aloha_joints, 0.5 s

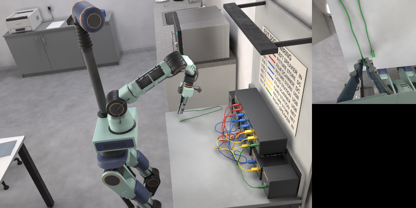R joints -6 61 47 94 -36 62 -127, 360 309 60, -32 -7 -94, 21 -98 0, 11. Torso joints 397. Base. Camera 313 -1231 1160, -6 83 -55, 99 -2 -13
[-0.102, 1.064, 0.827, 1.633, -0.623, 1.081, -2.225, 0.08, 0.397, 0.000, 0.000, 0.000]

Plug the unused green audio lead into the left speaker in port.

[-0.015, 1.020, 0.785, 1.603, -0.435, 0.977, -1.898, 0.00, 0.397, 0.000, 0.000, 0.000]
